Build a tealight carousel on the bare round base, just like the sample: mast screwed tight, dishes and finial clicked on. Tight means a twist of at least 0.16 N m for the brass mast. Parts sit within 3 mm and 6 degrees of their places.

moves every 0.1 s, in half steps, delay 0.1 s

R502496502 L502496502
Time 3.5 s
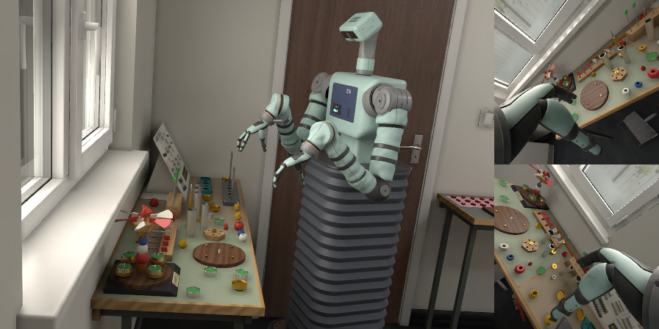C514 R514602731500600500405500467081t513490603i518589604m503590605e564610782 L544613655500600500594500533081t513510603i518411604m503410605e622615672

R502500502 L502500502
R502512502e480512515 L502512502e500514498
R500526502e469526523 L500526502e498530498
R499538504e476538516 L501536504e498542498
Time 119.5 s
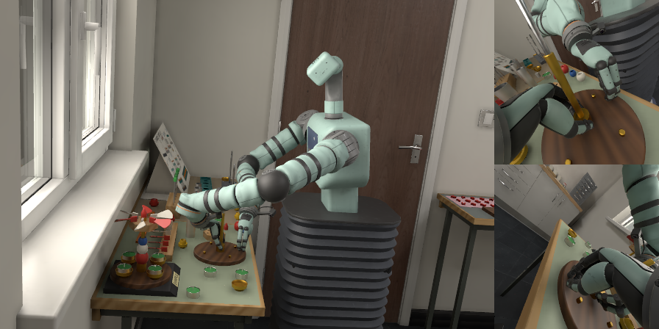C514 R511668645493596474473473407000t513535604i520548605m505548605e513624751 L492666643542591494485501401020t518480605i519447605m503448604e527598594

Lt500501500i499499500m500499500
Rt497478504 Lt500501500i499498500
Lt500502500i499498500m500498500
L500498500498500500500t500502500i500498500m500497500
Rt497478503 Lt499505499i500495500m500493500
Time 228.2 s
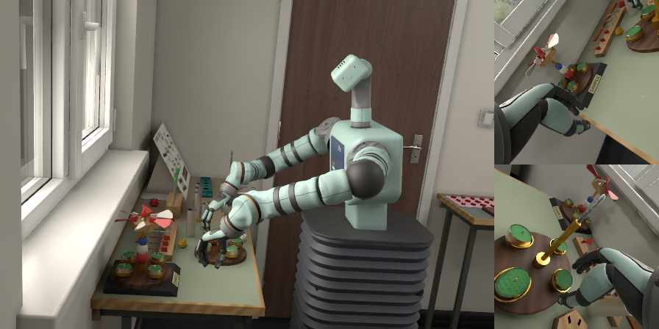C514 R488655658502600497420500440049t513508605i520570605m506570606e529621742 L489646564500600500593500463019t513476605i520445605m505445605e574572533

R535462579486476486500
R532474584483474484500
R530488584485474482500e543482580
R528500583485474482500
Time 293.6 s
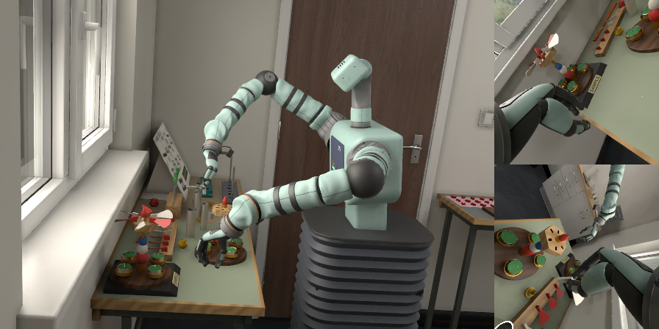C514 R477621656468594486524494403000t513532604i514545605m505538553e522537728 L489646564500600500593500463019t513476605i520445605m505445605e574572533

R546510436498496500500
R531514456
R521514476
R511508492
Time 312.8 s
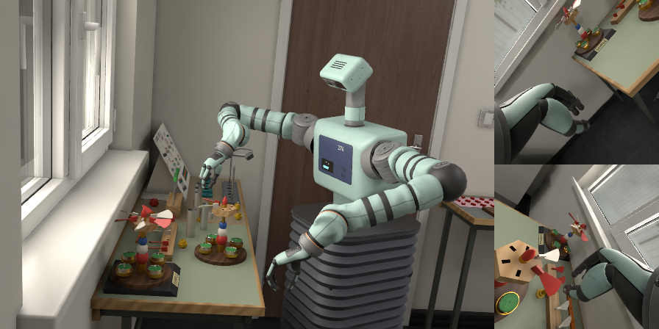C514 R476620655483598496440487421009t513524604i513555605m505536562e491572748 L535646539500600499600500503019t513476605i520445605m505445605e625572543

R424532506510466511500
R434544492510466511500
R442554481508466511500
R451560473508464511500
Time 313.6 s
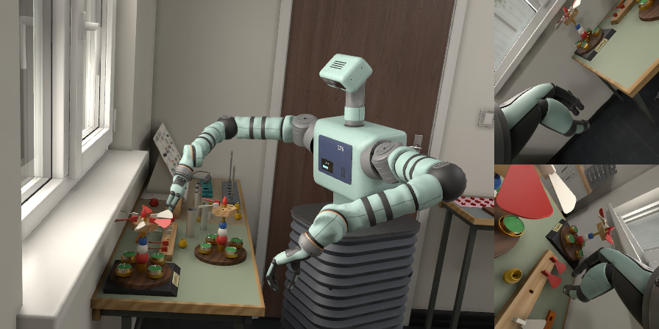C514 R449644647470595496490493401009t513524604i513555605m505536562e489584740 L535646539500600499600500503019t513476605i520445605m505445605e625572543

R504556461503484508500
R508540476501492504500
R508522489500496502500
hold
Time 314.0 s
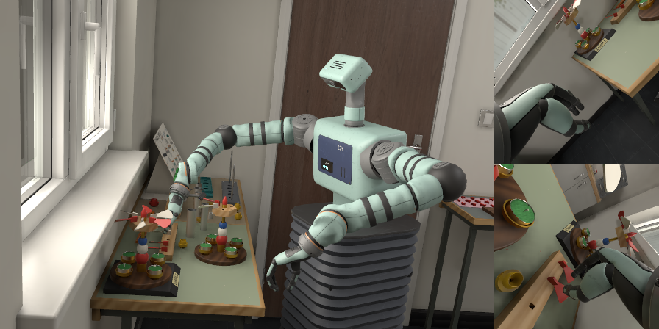C514 R449655639466594494500494400009t513524604i513555605m505536562e488592730 L535646538500600499600500503019t513476605i520445605m505445605e625572543

hold
R502498502
hold
hold
R502498502
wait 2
R502498502
R504508501498500500500
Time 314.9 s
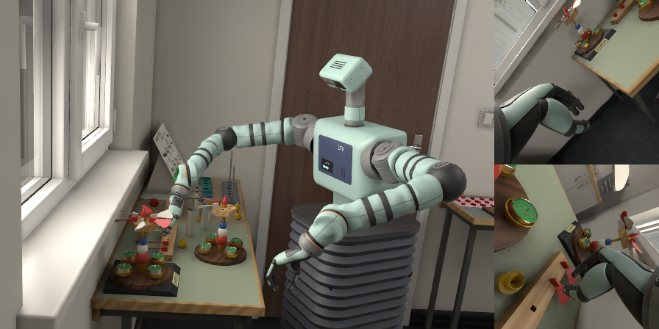C514 R449657639466594494501494400009t513524604i513555605m505536562e488593729 L535646538500600499600500503019t513476605i520445605m505445605e625572543

R504518501t500502500i500498500
R502524502t500504500i500496500
R502528502
R502524502t500504500i500496500
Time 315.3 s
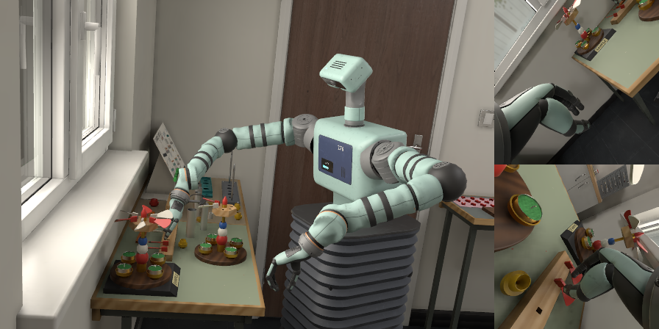C514 R449660639466594494501494400008t513524604i513554605m505536562e489596728 L535646538500600499600500503019t513476605i520445605m505445605e625572543

R502516502t499503500i500496500
Rt500503500i501496500
R502500502t500503500i501495500
Rt500504500i500496500
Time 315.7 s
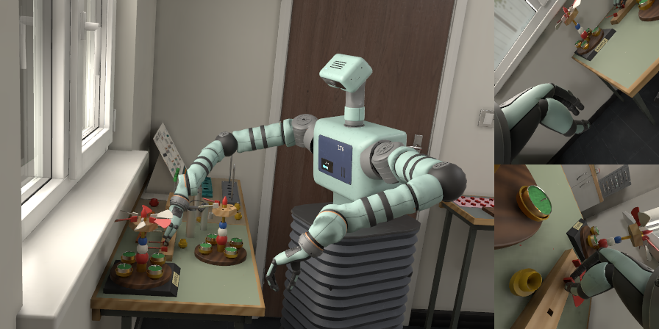C514 R449665639466594494501494400001t513529604i513548605m505536562e489598727 L535646538500600499600500503019t513476605i520445605m505445605e625572543

Rt500501500i500495500
Rt500501499i500498499
Rt501506498i501494497m500500499
Rt501511496i502490495m500500497
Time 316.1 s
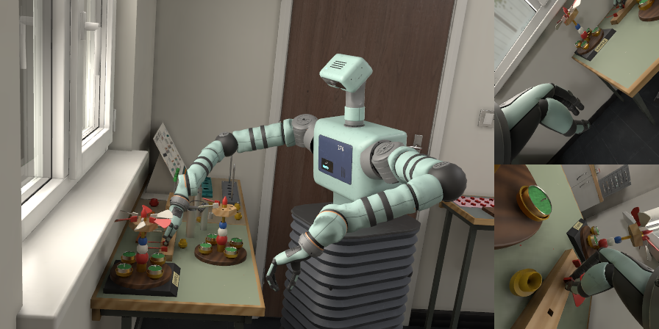C514 R449665639466594494501494400000t513530605i514545606m505536562e489598727 L535646538500600499600500503019t513476605i520445605m505445605e625572543

R502494502t502513495i502491495
R502484502t501515495i502489495m500500497
R502472502t501514496m500500497
R503462504500498500500t501512496
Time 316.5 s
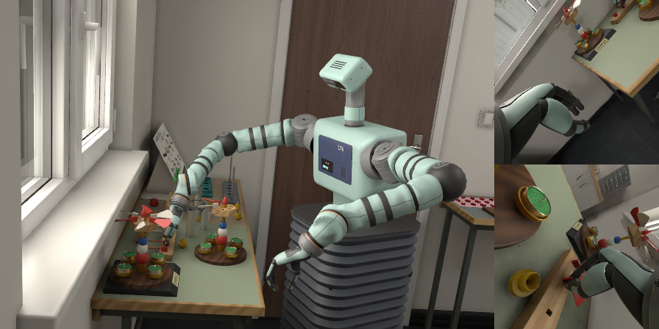C514 R449664638466594494501494400000t513532604i514544605m505536559e489598728 L535646538500600500600500503019t513476605i520445605m505445605e625572543

R503456504498494500500t502511497i503486495m500500497
R503444504500486500500
R505430503500478500500
R506422501500472500500t503511496m500500498
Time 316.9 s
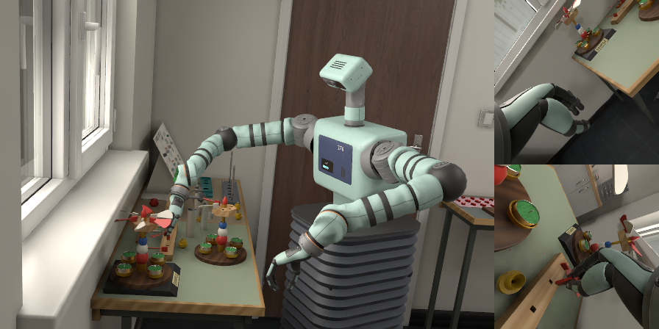C514 R450656639466594492505493400000t512533604i518544606m505536556e488593730 L535646538500600499600500503019t513476605i520445605m505445605e625572543

R511422502500466498500t506510497i496489495
R514426500500464498500t505509497i495492496m500501498
R516432499500464500500
R520438501500464500500
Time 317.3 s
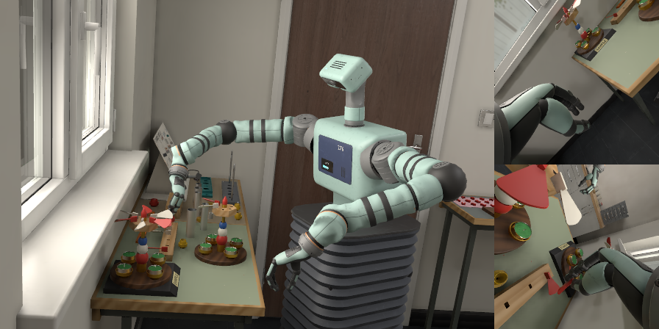C514 R452638638469594484531493405000t508538602i520540605m505537554e488587732 L535646538500600499600500503019t513476605i520445605m505445605e625572543

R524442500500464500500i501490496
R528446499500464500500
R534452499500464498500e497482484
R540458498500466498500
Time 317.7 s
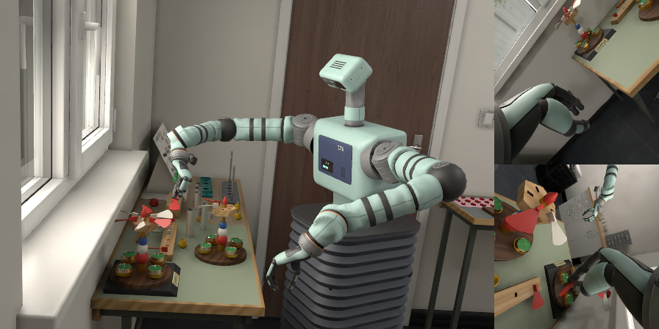C514 R457625638475594476556494417000t504537602i516539604m505537553e487585730 L535646538500600499600500503019t513476605i520445605m505445605e625572543

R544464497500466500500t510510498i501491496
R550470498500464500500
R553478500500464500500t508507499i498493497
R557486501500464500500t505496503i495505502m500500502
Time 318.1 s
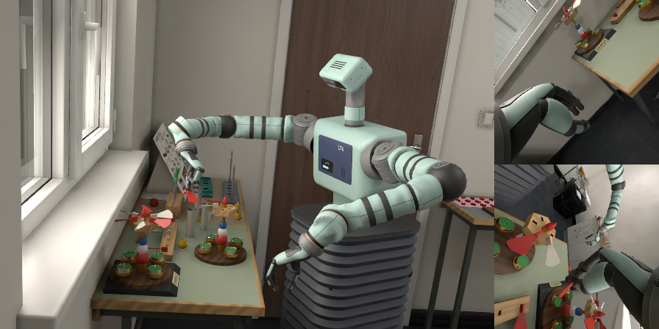C514 R467618637482594470576494436000t508542601i519535603m505537553e487581728 L535646538500600499600500503019t513476605i520445605m505445605e625572543

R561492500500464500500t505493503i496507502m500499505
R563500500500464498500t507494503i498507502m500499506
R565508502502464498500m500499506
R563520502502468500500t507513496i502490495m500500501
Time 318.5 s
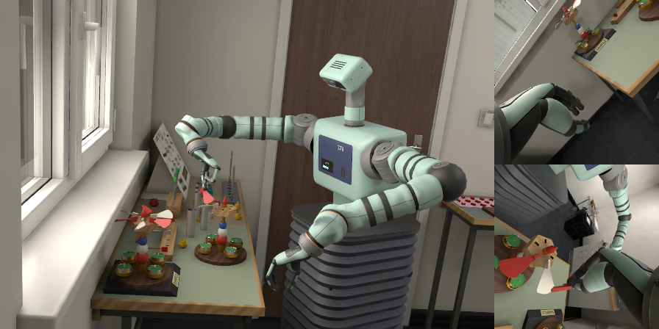C514 R478616636490593466590494456000t505538603i515536603m505537556e487582726 L535646538500600499600500503019t513476605i520445605m505445605e625572543

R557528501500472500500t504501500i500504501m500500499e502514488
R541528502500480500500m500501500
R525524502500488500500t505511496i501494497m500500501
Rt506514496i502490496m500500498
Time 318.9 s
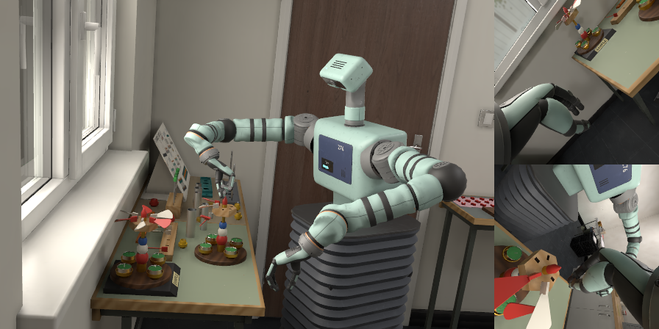C514 R492622636498594465598494479000t508536604i515540604m505537559e487585723 L535646538500600500600500503019t513476605i520445605m505445605e625572543

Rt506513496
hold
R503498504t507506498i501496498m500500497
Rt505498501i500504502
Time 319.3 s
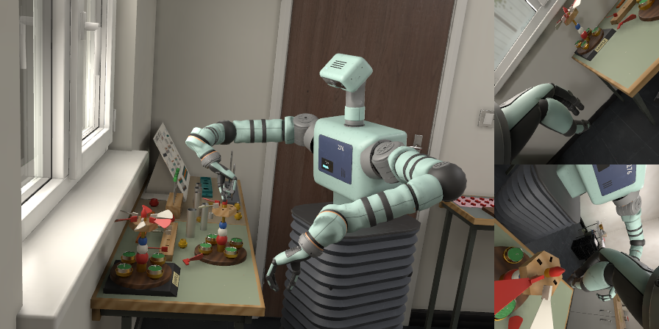C514 R493624636499594465598494481000t507539603i515538604m505537557e487586723 L535646538500600500600500503019t513476605i520445605m505445605e625572543

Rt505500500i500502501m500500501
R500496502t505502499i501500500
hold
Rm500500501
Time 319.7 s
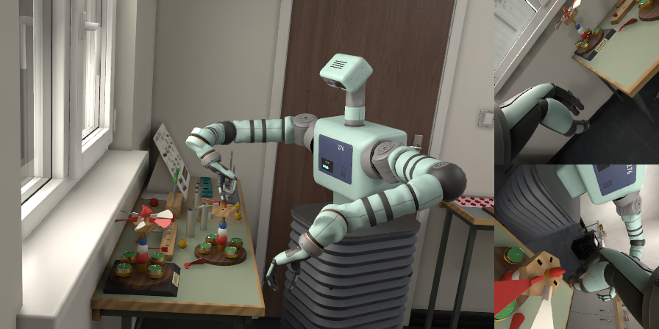C514 R494624636499594465598494481000t507538603i515540605m505537557e487586723 L535646538500600499600500503019t513476605i520445605m505445605e625572543

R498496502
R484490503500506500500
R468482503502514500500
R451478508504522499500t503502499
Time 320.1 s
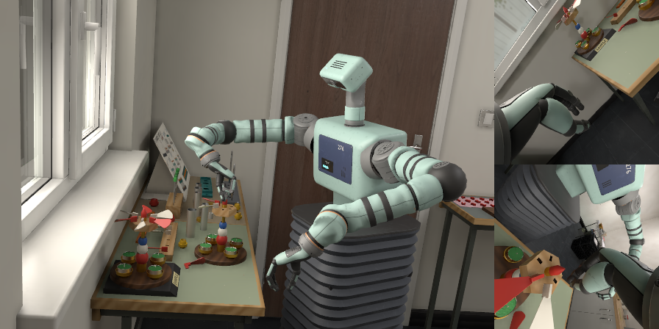C514 R492623636499594465598494479000t508538603i516539604m505537558e487586723 L535646538500600500600500503019t513476605i520445605m505445605e625572543

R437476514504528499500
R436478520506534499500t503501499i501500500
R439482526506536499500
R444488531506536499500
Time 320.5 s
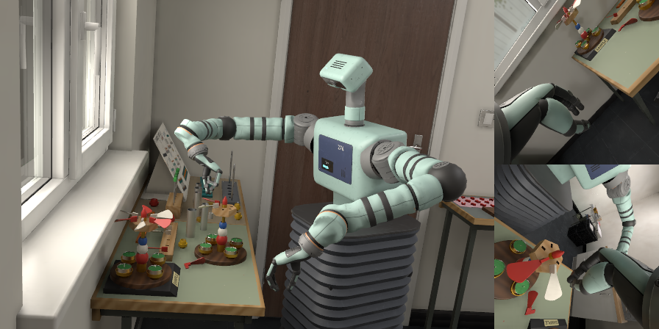C514 R481619637494595469593494463000t508538603i516539604m505537558e487582725 L535646538500600500600500503019t513476605i520445605m505445605e625572543

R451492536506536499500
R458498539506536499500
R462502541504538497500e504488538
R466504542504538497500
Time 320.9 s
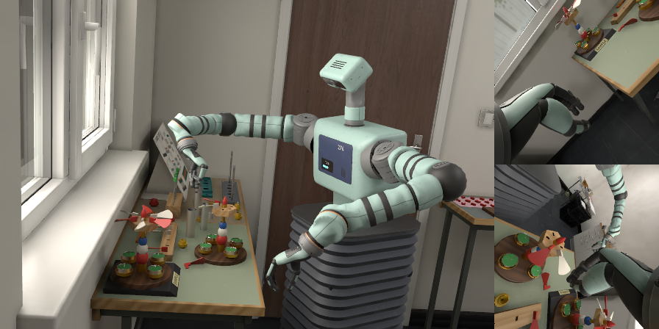C514 R468618644487596476578495438000t508538602i517539604m505537558e487580732 L535646538500600500600500503019t513476605i520445605m505445605e625572543

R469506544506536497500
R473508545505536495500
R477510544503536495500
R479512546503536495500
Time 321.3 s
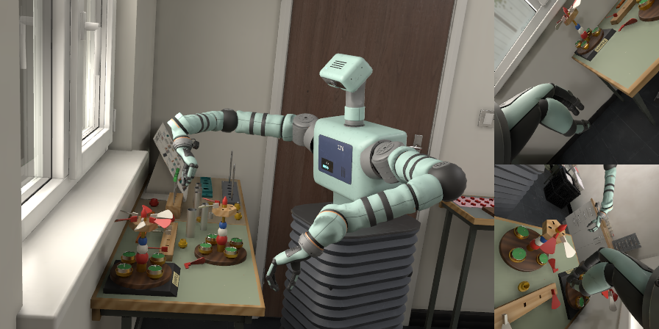C514 R460620654484598484557496418000t508538602i517539604m505537558e489578742 L535646538500600499600500503019t513476605i520445605m505445605e625572543

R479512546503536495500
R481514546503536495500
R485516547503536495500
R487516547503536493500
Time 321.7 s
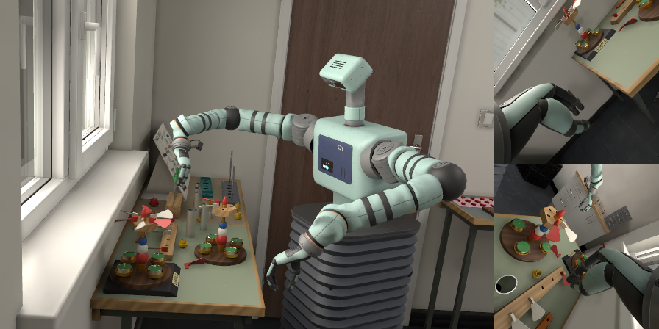C514 R455623664485598491532497405000t508538602i517539604m505537558e492576751 L535646539500600499600500503019t513476605i520445605m505445605e625572543

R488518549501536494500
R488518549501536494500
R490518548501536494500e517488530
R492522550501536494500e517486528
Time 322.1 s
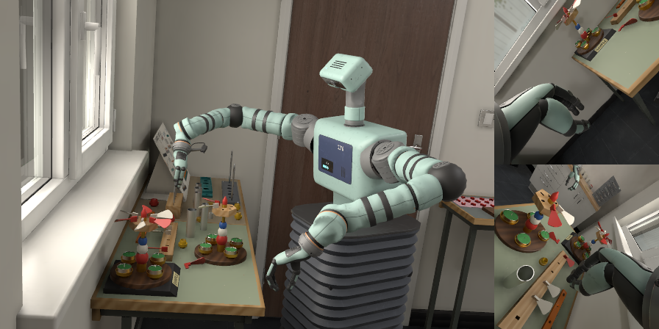C514 R451628675489599497501497400000t508538602i517539604m505537558e496575759 L535646539500600499600500503019t513476605i520445605m505445605e625572543

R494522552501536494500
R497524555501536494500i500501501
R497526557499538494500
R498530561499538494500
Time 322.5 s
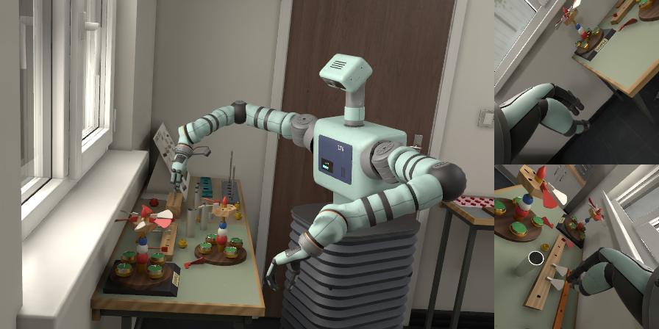C514 R450634687493600501472499404000t508538602i517540604m505537558e500572766 L535646539500600499600500503019t513476605i520445605m505445605e625572543

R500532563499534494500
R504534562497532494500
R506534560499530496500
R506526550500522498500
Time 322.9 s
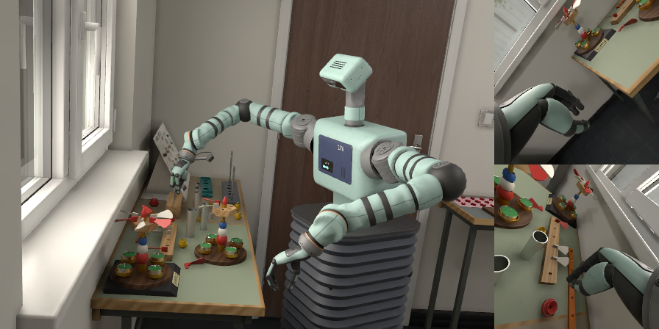C514 R449640699498600500450499413000t508538602i517540605m505537558e505571773 L535646539500600499600500503019t513476605i520445605m505445605e625572543

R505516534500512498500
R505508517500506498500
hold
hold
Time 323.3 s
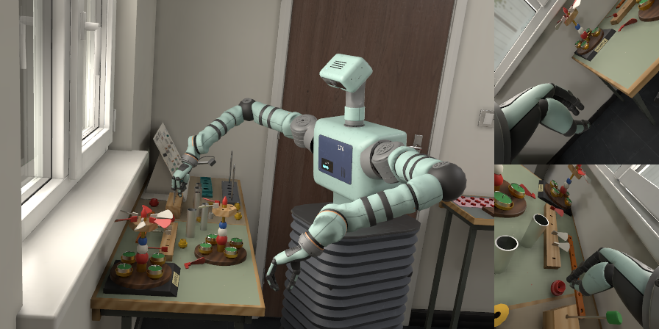C514 R450646708500600500438500422000t508538602i517540605m505537558e508570776 L535646539500600499600500503019t513476605i520445605m505445605e625572543

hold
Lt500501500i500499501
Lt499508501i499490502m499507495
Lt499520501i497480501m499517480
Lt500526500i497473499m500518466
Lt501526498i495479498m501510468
